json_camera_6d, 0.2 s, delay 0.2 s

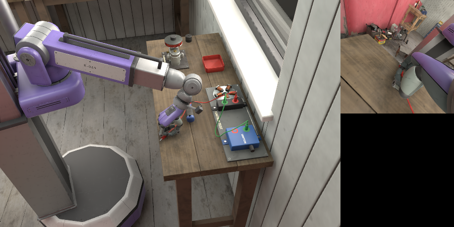R 3 90 1235, 11 78 62, -94 29 -20, 0, tips 18 41 103, 21 50 99, 6 33 74, -8 29 67, -17 31 60. Camera 950, -6 -69 -72
{"arm": {"position": [0.003, 0.090, 1.235], "rotation": [0.333, 0.562, -0.757, -0.937, 0.287, -0.199], "gripper": 0.000, "thumb": [0.018, 0.041, 0.103], "index": [0.021, 0.050, 0.099], "middle": [0.006, 0.033, 0.074], "ring": [-0.008, 0.029, 0.067], "little": [-0.017, 0.031, 0.060]}}

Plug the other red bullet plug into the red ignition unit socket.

{"arm": {"position": [0.002, 0.087, 1.232], "rotation": [0.329, 0.564, -0.758, -0.938, 0.285, -0.196], "gripper": 0.000, "thumb": [0.020, 0.056, 0.092], "index": [0.022, 0.041, 0.092], "middle": [0.006, 0.033, 0.073], "ring": [-0.008, 0.029, 0.066], "little": [-0.017, 0.031, 0.059]}}
